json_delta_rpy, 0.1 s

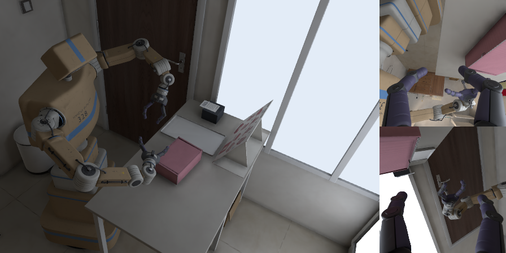R 471 -71 163, -8 99 -13, -96 -4 29, 126, tips 0 -75 146, 0 74 147. L 421 98 179, -22 -57 -79, 97 -20 -13, 57, tips 0 37 146, 0 -37 147. Base. Camera 691 -1168 1297, -3 75 -66, 99 13 10

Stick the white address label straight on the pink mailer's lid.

{"right": {"position": {"x": 2.3, "y": -1.8, "z": 0.1}, "rotation": {"roll": -1.1, "pitch": 0.0, "yaw": -1.0}, "thumb": {"thumb_x": 0.0, "thumb_y": 3.8, "thumb_z": -0.1}, "index": {"index_x": 0.0, "index_y": -4.6, "index_z": -0.1}}, "left": {"position": {"x": 4.9, "y": 7.0, "z": 0.8}, "rotation": {"roll": -0.1, "pitch": 0.5, "yaw": 4.0}, "grip": 0.41, "thumb": {"thumb_x": 0.0, "thumb_y": -4.8, "thumb_z": -0.1}, "index": {"index_x": 0.0, "index_y": 4.9, "index_z": 0.0}}}
